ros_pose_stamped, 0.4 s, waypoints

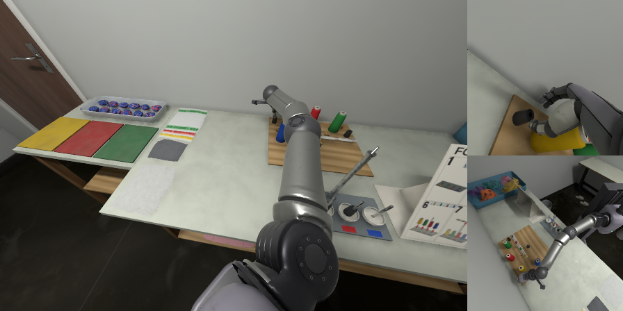R 441 -720 63, -10 -19 -98, 24 -96 16, 34, tips 12 16 104, 20 63 106, 5 63 105, -8 34 56. Base. Head -45 49. Camera 106 -58 535, 46 -47 -75, -71 -70 0
pose: {position: {x: 0.4408, y: -0.7196, z: 0.0635}, orientation: {x: 0.987, y: 0.118, z: -0.060, w: 0.089}}
gripper: {position: 0.0338}
thumb: {thumb_x: 0.0124, thumb_y: 0.0165, thumb_z: 0.1042}
index: {index_x: 0.0197, index_y: 0.0629, index_z: 0.1057}
middle: {middle_x: 0.0053, middle_y: 0.0628, middle_z: 0.1054}
ring: {ring_x: -0.0082, ring_y: 0.0336, ring_z: 0.0556}
base: {forward: 0.0000, left: 0.0000, turn_left: 0.000}
head: {pan: -0.791, tilt: 0.849}

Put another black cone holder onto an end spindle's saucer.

pose: {position: {x: 0.4439, y: -0.7159, z: 0.0378}, orientation: {x: 0.987, y: 0.118, z: -0.059, w: 0.089}}
gripper: {position: 0.0341}
thumb: {thumb_x: 0.0125, thumb_y: 0.0162, thumb_z: 0.1042}
index: {index_x: 0.0197, index_y: 0.0631, index_z: 0.1057}
middle: {middle_x: 0.0052, middle_y: 0.0626, middle_z: 0.1047}
ring: {ring_x: -0.0082, ring_y: 0.0336, ring_z: 0.0557}
